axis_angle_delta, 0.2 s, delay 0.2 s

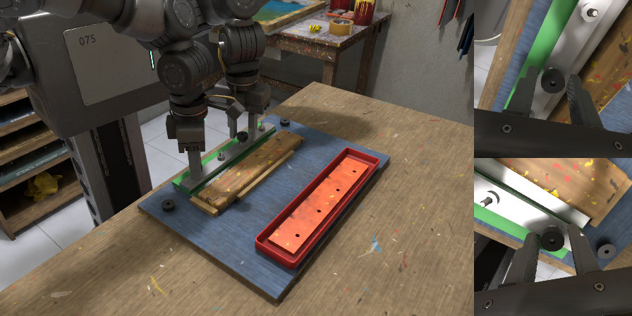R 415 -16 63, 0 0 -100, 79 -61 0, 34. L 392 134 63, 0 0 -100, 92 39 0, 34. Camera 904 -339 507, -60 54 -59, 67 74 -2

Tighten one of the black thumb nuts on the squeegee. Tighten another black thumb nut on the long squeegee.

right position: 0.0 0.0 0.0; rotation: 0.00 0.00 1.00 20.5; gripper: 0.0
left position: 0.0 0.0 0.0; rotation: 0.01 0.00 1.00 20.8; gripper: 0.2
